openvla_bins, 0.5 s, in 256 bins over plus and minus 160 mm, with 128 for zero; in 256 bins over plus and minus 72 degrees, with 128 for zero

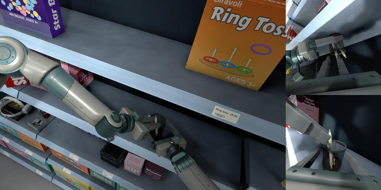R 62 147 875, -37 -46 80, 93 -18 33, 112. L 51 119 780, 62 10 78, -58 -61 54, 28. Camera 752, 11 -72 -69

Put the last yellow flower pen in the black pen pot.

135 137 112 128 128 128 223 88 139 96 128 128 128 111
